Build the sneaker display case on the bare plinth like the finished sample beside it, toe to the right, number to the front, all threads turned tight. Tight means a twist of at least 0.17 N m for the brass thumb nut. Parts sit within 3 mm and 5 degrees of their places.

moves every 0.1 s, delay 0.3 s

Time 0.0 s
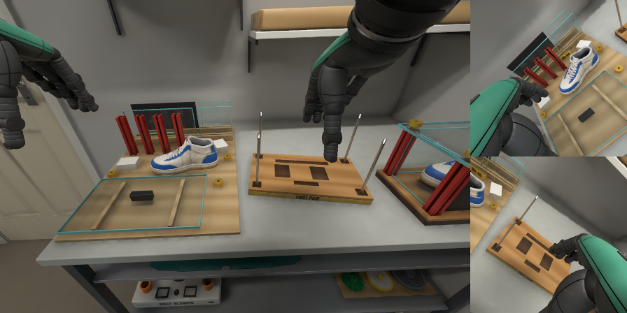C534 R530539316500600500510500599096t515488623i521606624m504606625r487607622l472604602e603517261 L439529314501600501489501401096t515512623i521394624m504394625r487393622l472396602e377530251 E507518

hold
R499496498
R496490496
R492479492
R488468487
R485460484e484472497
R483457484e482466493
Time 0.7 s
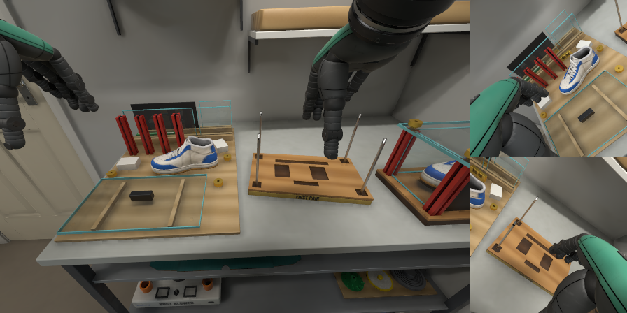C534 R529536315500600500510500599096t515488623i521606624m504606625r487607622l472604602e602517261 L439529314501600501489501401096t515512623i521394624m504394625r487393622l472396602e377530250 E507518

R486463486e484470492 L500499499
R490474490e489477491
R495487495e495486492
hold
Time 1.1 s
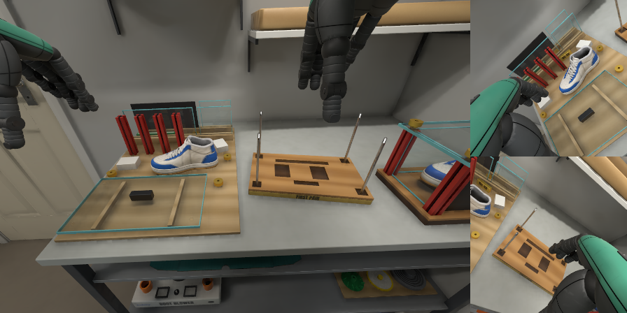C534 R523521309500600500511500599096t515488623i521606624m504606625r487607622l472604602e597507261 L439529314501600501489501401096t515512623i521394624m504394625r487393622l472396602e377530251 E507518

hold
R501499500
hold
R500499499
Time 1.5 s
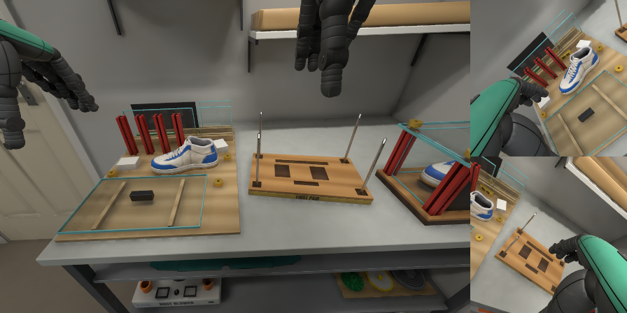C534 R521516307500600500510500599096t515488623i521606624m504606625r487607622l472604602e594500258 L439529314501600501489501401096t515512623i521394624m504394625r487393622l472396602e377530251 E507518

R499501499500500501500
R497502498498501503500
R494504497497502506500
R490505495495502509500e502501499
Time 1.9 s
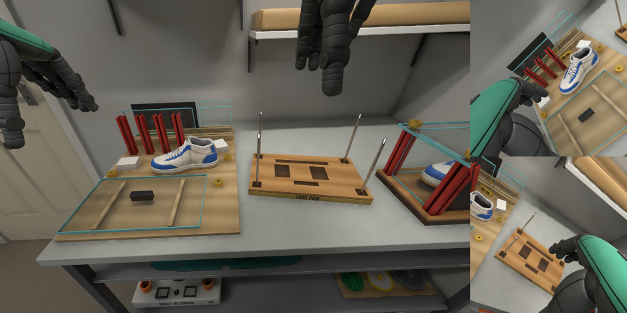C534 R521516307500600500511500599096t515488623i521606624m504606625r487607622l472604602e594500258 L439529314501600501489501401096t515512623i521394624m504394625r487393622l472396602e377530251 E507518

R486506493493503513500e503501498
R483507491490505516500e504501498
R480507489488507519500e504503499
R477506487485508522500e505504499
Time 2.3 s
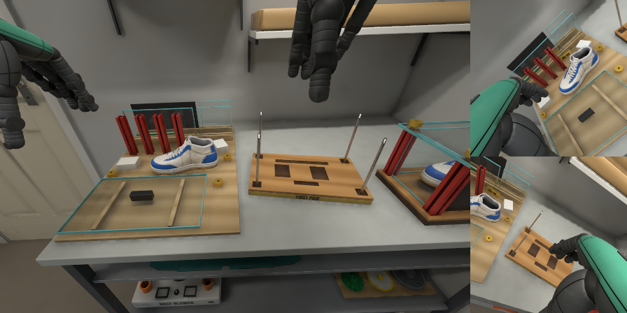C534 R518517306491599495513507599096t515488623i521606624m504606625r487607622l472604602e594501258 L439529314501600501489501401096t515512623i521394624m504394625r487393622l472396602e377530250 E507518

R475504484482511525500e506506500
R473500482479513527500e506505499
R471496480475516529500e507506499
R471492480470518530500e507507499
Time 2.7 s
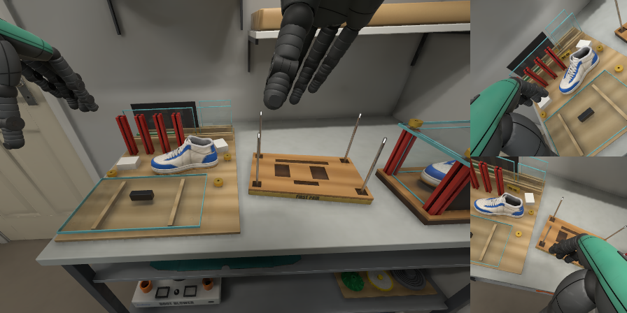C534 R508520300463591480517528594096t515488623i521606624m504606625r487607622l472604602e595502258 L439529314501600501489501401096t515512623i521394624m504394625r487393622l472396602e377530251 E507518

R472485482465520531500e507507499
R474479484460522531500e508509499
R477472488454524530500e508508498
R481467492448526529500e508508498
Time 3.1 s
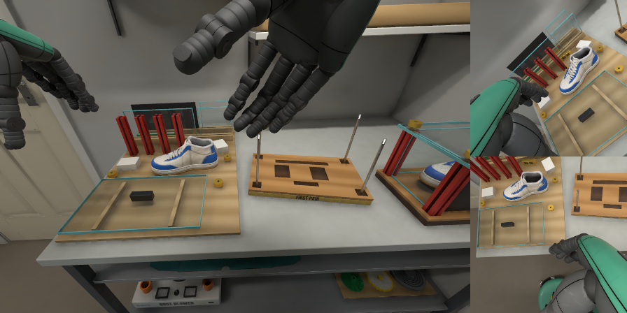C534 R495517292426558465518567572096t515488623i521606624m504606625r487607622l472604602e598504257 L439529314501600501489501401096t515512623i521394624m504394625r487393622l472396602e377530251 E507518

R486463499443526528500e509508497
R491461507438526528500e510510497
R498461515433524527500e510511497
R504463523429522525500e510511497
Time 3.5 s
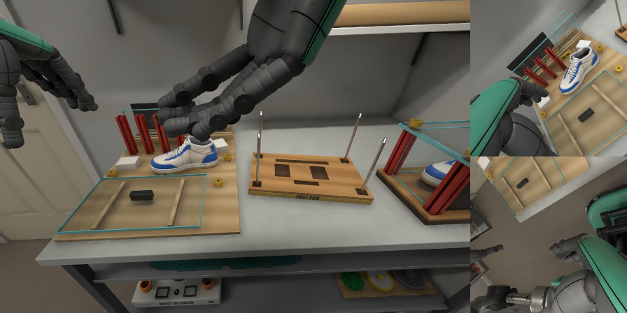C534 R485503288403501477498599511096t515488623i521606624m504606625r487607622l472604602e601507256 L439529314501600501489501401096t515512623i521394624m504394625r487393622l472396602e377530250 E507518

R509467529426519525500e510512497
R512472534424517526500e509511497
R514482537423515526500e509512497
R516489539424514526500e508509496
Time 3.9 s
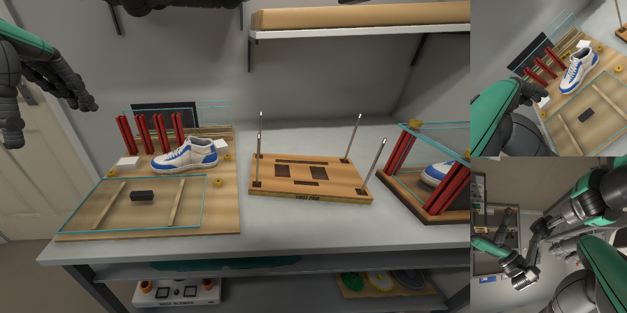C534 R485487297409468528458564435096t515488623i521606624m504606625r487607622l472604602e605511255 L439529314501600501489501401096t515512623i521394624m504394625r487393622l472396602e377530251 E507518

R516498539426514526500e507509497
R515503538432516524500e504505498
R512505532442517519500e500498498
R509504525454519513500e497491498
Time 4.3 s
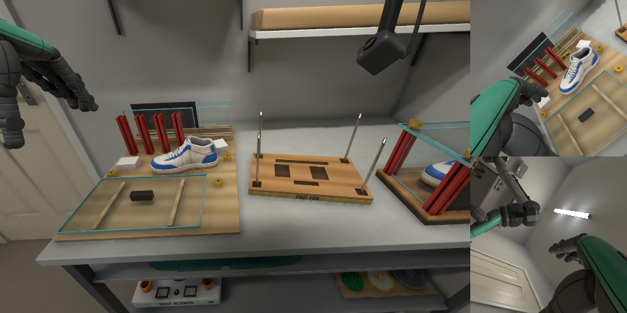C534 R491481313428495569437464431096t515488623i521606624m504606625r487607622l472604602e608514254 L439529314501600501489501401096t515512623i521394624m504394625r487393622l472396602e377530250 E507518

R507505517462520508500e494489500
R508506511467521505500e493489501
R509510506469520502500e492488501
R511515502470519500500e491487500
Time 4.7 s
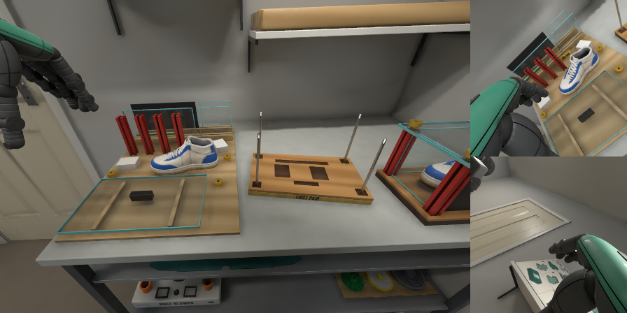C534 R496485326443536574442419494096t515488623i521606624m504606625r487607622l472604602e608513252 L439529314501600501489501401096t515512623i521394624m504394625r487393622l472396602e377530251 E507518

R513521499470519499500e491488500
R515525496471519498500e492490501
R516525494472519497500e492490502
R517526491474518497500e493492502
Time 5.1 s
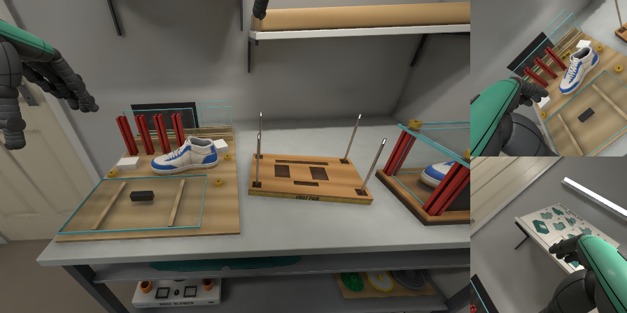C534 R501491328460565564450426544096t515488623i521606624m504606625r487607622l472604602e605508253 L439529314501600501489501401096t515512623i521394624m504394625r487393622l472396602e377530250 E507518

R518526488476517496500e492493502
R518524486477516495500e493495503
R517520484479514494500e492494503
R515517482481513494500e493494502
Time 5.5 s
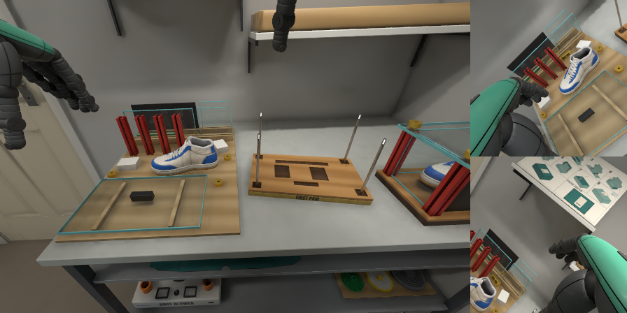C534 R508503324476587543464451579096t515488623i521606624m504606625r487607622l472604602e602505254 L439529314501600501489501401096t515512623i521394624m504394625r487393622l472396602e377530251 E507518

R514515482483512494500e494495502
R513512483485510494500e495496502
R512509484487509495500e495496502
R511507485489507495500e496497501
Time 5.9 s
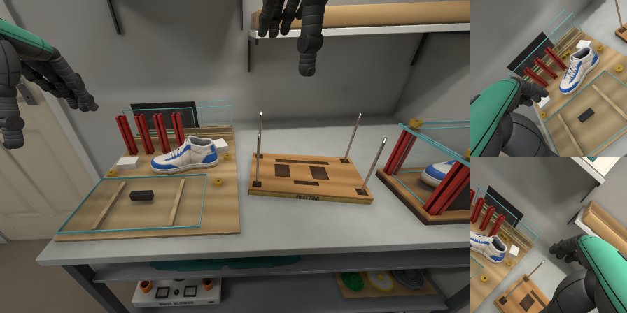C534 R515511317489597520479478595096t515488623i521606624m504606625r487607622l472604602e600503254 L439529314501600501489501401096t515512623i521394624m504394625r487393622l472396602e377530251 E507518

R508505487492506496500e497498501
R506504490494504496500
R504502493495503497500
R503501496
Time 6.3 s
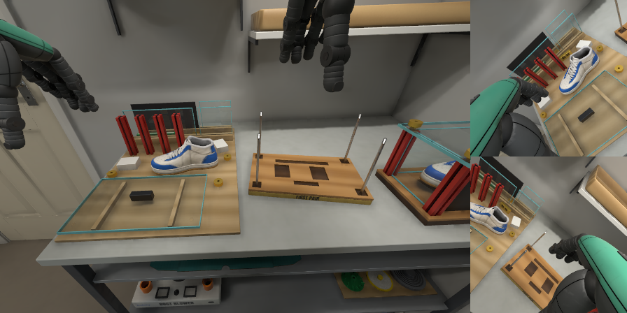C534 R520515310498600504489495599096t515488623i521606624m504606625r487607622l472604602e598501255 L439529314501600501489501401096t515512623i521394624m504394625r487393622l472396602e377530251 E507518

hold
hold
hold
Rm500499500
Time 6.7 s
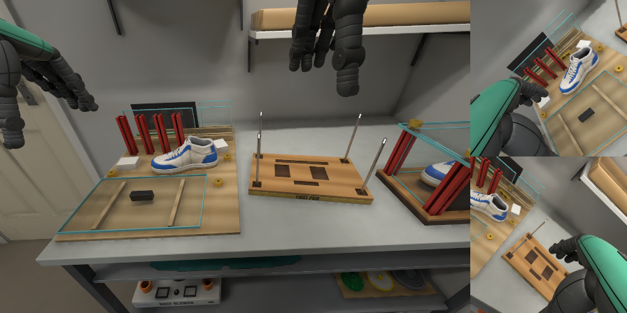C534 R522516307501600499493501600096t515488623i521606624m504606625r487607622l472604602e597501255 L439529314501600501489501401096t515512623i521394624m504394625r487393622l472396602e377530251 E507518

Ri498500500m500485500r500492501l500499501
Ri496500500m500453485r500462496l502480507
Ri495500500m501444465r502437471l505448499
Ri496500500m502456453r502445450l507437472
Rm502481463r502471450l505457453
Rr501494474l502484460
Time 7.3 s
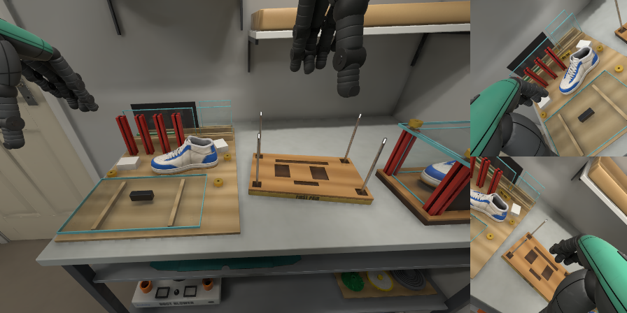C534 R522516307501600499493501600094t515488623i519606624m504588624r487595623l472600604e597501255 L439529314501600501489501401096t515512623i521394624m504394625r487393622l472396602e377530251 E507518

Rm501499493l500499483
Rr501500498l501500497
R500497499l501500498e499502504 L500497499
R500490498e498503510 L500490498e501496502
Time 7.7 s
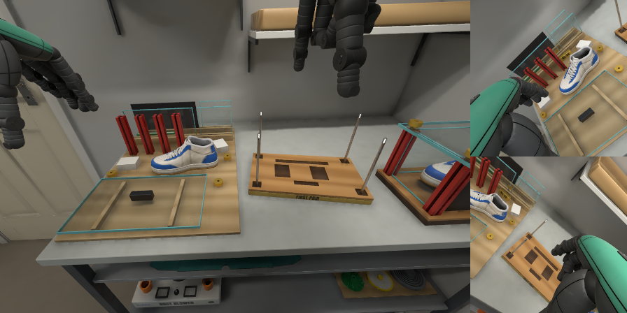C534 R522516307501600499493501600072t515488623i515605624m506544576r489540570l478538566e597501255 L439529314501600501489501401096t515512623i521394624m504394625r487393622l472396602e377530251 E507518

R500481497501500500500r500500498e496499512 L500481497501500500500e502489503
R500474497l500500498e494493510 L500474498e503483503
R499470497e491491510 L500470498e504481505
R500472499r500500499e491489508 L500472499e505481505
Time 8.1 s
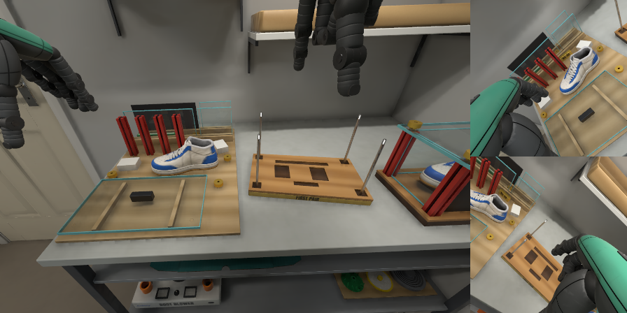C533 R522516307501600499493501600072t515488623i515605624m506544574r490540568l479538562e597503257 L439529314501600501489501401096t515512623i521394624m504394625r487393622l472396602e377530251 E507518

R500475501e493487504 L500475500e504480502
R500480501e495486501 L500479501e503481499
R500480500e495487501 L500480500e503482500
R500481501l500501500e495488501 L500482500e503483500
